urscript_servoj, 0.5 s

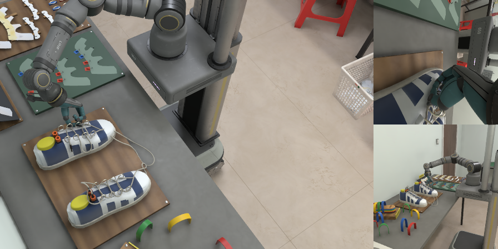R joints 37 76 69 78 143 -82 -1, 485 112 883, 17 63 -76, -91 -20 -36, 0, tips 15 32 91, 16 44 92, 5 36 62. Torso joints 576. Base. Camera 723 892 2103, -38 -41 -83, -82 57 9
servoj([0.6372, 1.3254, 1.2077, 1.3629, 2.4918, -1.4394, -0.0206])
rq_move(255)
set_thumb([0.015, 0.032, 0.091])
set_index([0.016, 0.044, 0.092])
set_middle([0.005, 0.036, 0.062])
set_torso([0.576])
set_base([0.000, 0.000, 0.0000])

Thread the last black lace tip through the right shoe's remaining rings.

servoj([0.6888, 1.3496, 1.2084, 1.3789, 2.5224, -1.4143, -0.0045])
set_thumb([0.015, 0.035, 0.089])
set_index([0.017, 0.041, 0.089])
set_middle([0.005, 0.037, 0.058])
